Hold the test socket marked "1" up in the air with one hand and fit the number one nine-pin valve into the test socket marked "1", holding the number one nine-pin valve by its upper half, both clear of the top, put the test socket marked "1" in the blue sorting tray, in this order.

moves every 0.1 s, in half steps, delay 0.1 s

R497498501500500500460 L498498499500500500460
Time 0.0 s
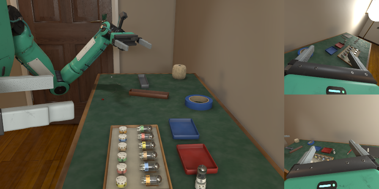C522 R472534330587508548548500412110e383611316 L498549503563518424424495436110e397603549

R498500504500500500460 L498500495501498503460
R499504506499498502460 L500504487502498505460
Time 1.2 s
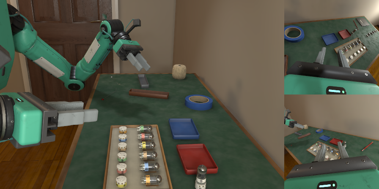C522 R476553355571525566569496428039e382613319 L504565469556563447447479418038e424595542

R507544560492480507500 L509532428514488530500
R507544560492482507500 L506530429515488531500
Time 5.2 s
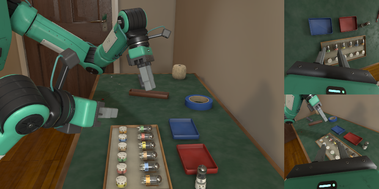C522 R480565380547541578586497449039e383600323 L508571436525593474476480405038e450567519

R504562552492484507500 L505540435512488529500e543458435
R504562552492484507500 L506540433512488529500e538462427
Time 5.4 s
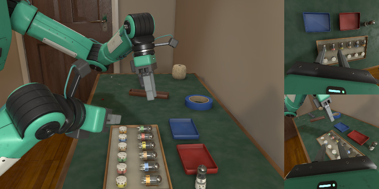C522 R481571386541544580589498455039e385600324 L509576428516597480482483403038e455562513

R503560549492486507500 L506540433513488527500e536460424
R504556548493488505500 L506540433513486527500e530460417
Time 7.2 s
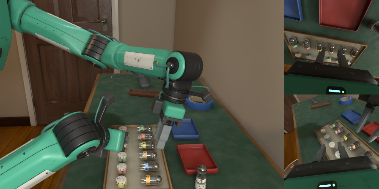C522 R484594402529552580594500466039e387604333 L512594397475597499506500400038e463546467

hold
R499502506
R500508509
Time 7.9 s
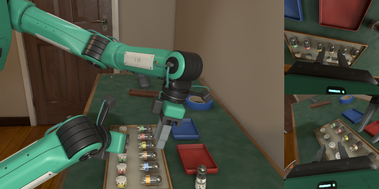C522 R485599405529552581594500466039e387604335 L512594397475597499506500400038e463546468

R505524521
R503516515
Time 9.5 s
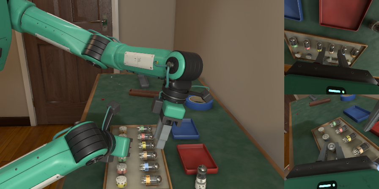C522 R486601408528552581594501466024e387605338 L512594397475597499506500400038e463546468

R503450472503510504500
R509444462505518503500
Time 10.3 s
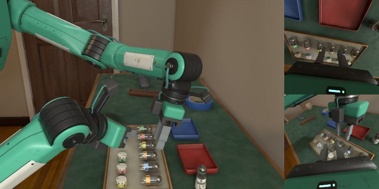C522 R493579387552547571575514436024e388604334 L511595397475597499506500400038e463547468

R520454449506528506500e517498507 L494510499499500502500
R516458457506526506500 L494510499
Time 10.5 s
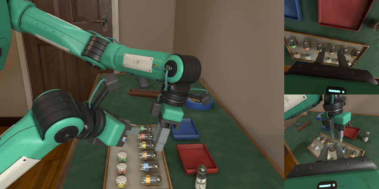C522 R495574381558547566568517429024e390603335 L511597397474597499506500400038e463548467

R512470468504520505500 L493508501
R506480480504512502500 L495506502
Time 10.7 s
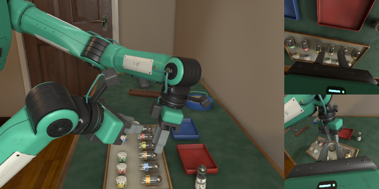C522 R497571378562547563563519425024e391603335 L510598397474597498506500400038e463548467

L496502503
hold
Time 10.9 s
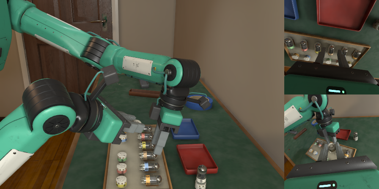C522 R497570376564546562560521423024e391603335 L510598397474597498506500400038e462549468

hold
R499498502
hold
L496502503
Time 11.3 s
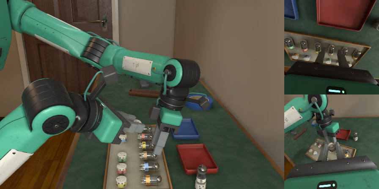C522 R497570376564546562560521423024e391603334 L510598397474597498506500400038e462549468

L495508502
L493514501
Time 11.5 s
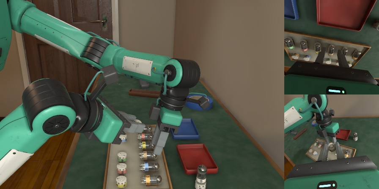C522 R497570376564546562560521423024e391603334 L510599397474597498506500400038e462549468

L492520503
L490522502
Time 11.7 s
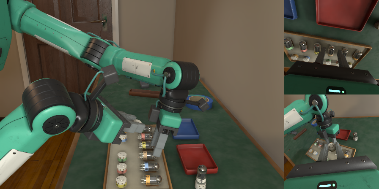C522 R497570376564546562560521423024e391603334 L509601397474597498506500400038e462550468

L492520503
L495512502
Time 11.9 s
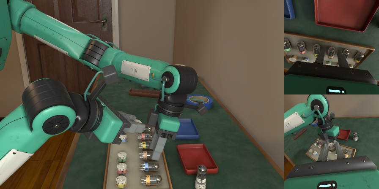C522 R497570376564546562560521423024e391603334 L509603397474597499506500400038e461551468

L495506502
hold
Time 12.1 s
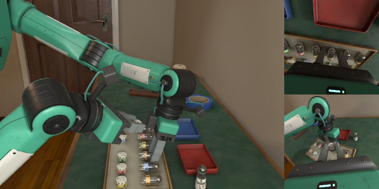C522 R497570376564546562560521423024e391603334 L508605397474597498506500400038e461552468

hold
L499498502500500500462
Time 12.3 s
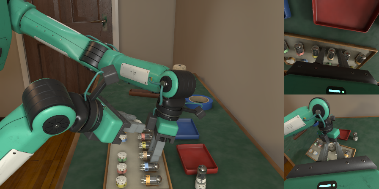C522 R497570376564546562560521423024e391603334 L508605397474597498506500400038e461552468

hold
L497498501
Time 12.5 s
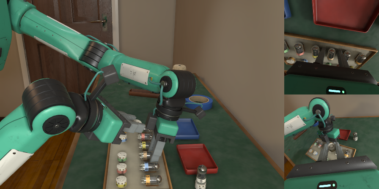C522 R497570376564546562560521423024e391603334 L508605397474597499506500400030e461552468

hold
hold
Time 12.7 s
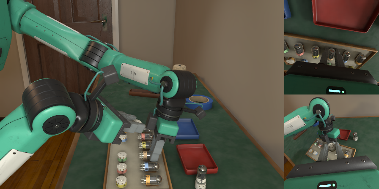C522 R497570376564546562560521423024e391603334 L508605397474597499506500400021e461552468

hold
L499490502498502499500
L499480502497504496500
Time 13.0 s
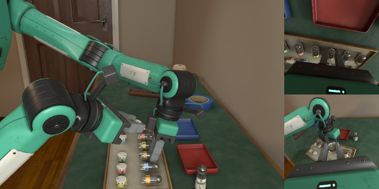C522 R497570376564546562560521423024e391603334 L508605397474597499506500400021e461552468

L499464502496506491500
L497454501491510486500
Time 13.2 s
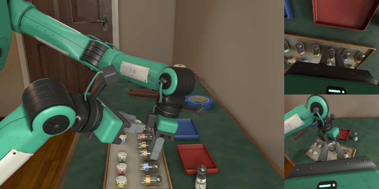C522 R497570376564546562560521423024e391603334 L508603397476597498504499400021e461552469

L499450502488516485500
L496452503485520481500
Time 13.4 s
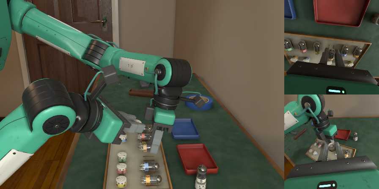C522 R497570376564546562560521423024e391603334 L508598397482598495499495400021e462552472

L496454503484520478500
L496454503484522475500
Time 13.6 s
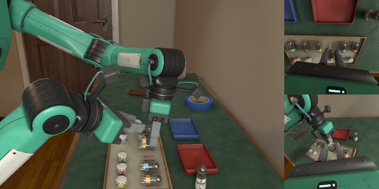C522 R497570376564546562560521423024e391603334 L508591397491599489489488401021e463552480

L497454501484522475500e499508540
L496454500482522475500
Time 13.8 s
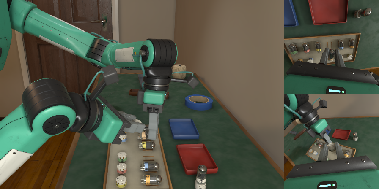C522 R497570376564546562560521423024e391603334 L508586397499599484479484404021e464552485

L495456497482522475500
L494456494484522475500
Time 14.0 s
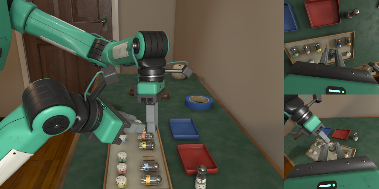C522 R497570376564546562560521423024e391603334 L508583397506597478472481406021e463553487

L492456489483522477500
L490454485483522477500
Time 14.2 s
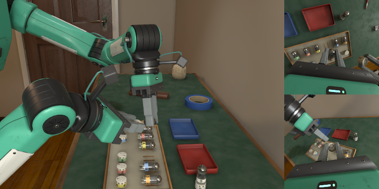C522 R497570376564546562560521423024e391603334 L507577395514594470460477411021e463553492

L491454484484522475500
L491454484482522475500
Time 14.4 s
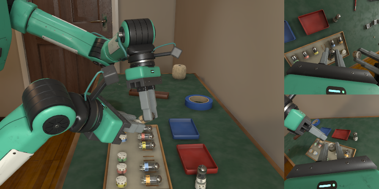C522 R497570376564546562560521423024e391603334 L506572393520591462450476417021e463553495

L491454484482522475500
L488456480484522475500
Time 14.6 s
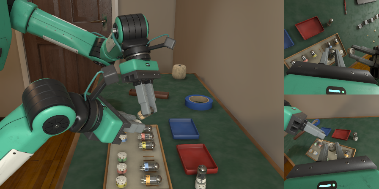C522 R497570376564546562560521423024e391603334 L506567391525586455441476423021e463553498

L487456477484522475500
L486456475482522475500
